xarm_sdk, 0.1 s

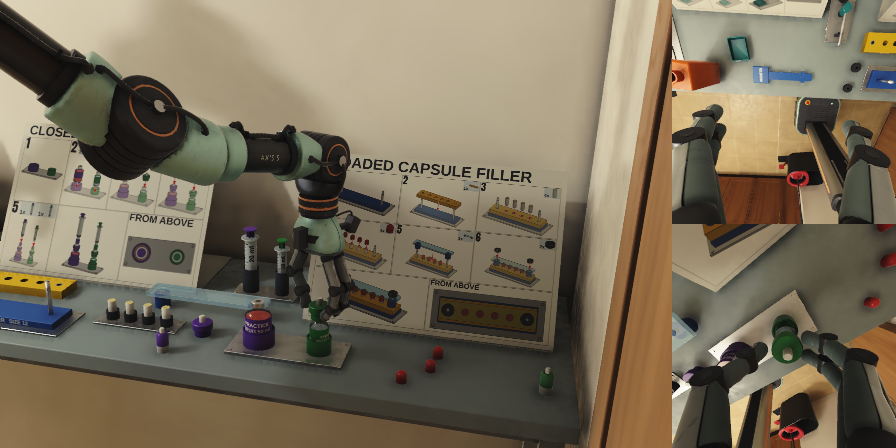R 463 -597 88, -3 -2 -100, -50 -86 3, 38, tips 0 -28 145, 12 27 146, -12 27 147. L 411 361 316, 0 0 -100, 0 -100 0, 126, tips 0 75 145, 12 -74 147, -12 -74 147. Base. Camera -577 -864 604, 92 21 -34, 23 -97 2
right.set_servo_cartesian([463.2, -596.5, 88.0, 178.3, 0.8, -30.3])
right.set_gripper_position(254)
right.move_thumb(0.0, -27.8, 145.5)
right.move_index(11.5, 27.1, 146.4)
right.move_middle(-11.5, 27.0, 146.7)
left.set_servo_cartesian([411.2, 360.9, 316.0, -180.0, 0.1, 0.0])
left.set_gripper_position(850)
left.move_thumb(0.0, 75.2, 145.4)
left.move_index(11.5, -74.1, 146.5)
left.move_middle(-11.5, -74.1, 146.5)
base.move(0.0, 0.0, 0.0)

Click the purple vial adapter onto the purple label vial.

right.set_servo_cartesian([463.7, -596.0, 98.6, 178.2, 0.7, -30.3])
right.set_gripper_position(331)
right.move_thumb(0.0, -36.8, 145.5)
right.move_index(11.5, 35.1, 146.4)
right.move_middle(-11.5, 35.0, 146.7)
left.set_servo_cartesian([411.4, 360.9, 315.8, -180.0, 0.1, 0.0])
base.move(0.0, -0.1, 0.0)
